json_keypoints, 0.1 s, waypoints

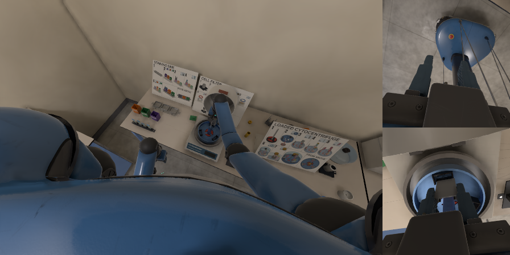R 590 -51 169, 0 0 -100, -20 -98 0, 34. L 236 223 221, 0 0 -100, 6 -100 0, 44. Base. Camera 93 13 954, 46 10 -88, 20 -98 0
{"right": {"points": [589.6, -50.9, 289.5, 595.4, -24.0, 169.5, 584.3, -77.3, 169.4]}, "left": {"points": [236.3, 223.0, 341.0, 237.8, 191.1, 221.0, 233.9, 254.8, 221.0]}, "base": [0.0, 0.0, 0.000]}

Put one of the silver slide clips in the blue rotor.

{"right": {"points": [590.7, -49.8, 287.6, 596.2, -25.8, 167.8, 586.4, -72.7, 167.5]}, "left": {"points": [234.8, 223.3, 340.9, 237.5, 191.2, 221.0, 234.1, 255.0, 220.9]}, "base": [-0.2, -0.3, 0.000]}
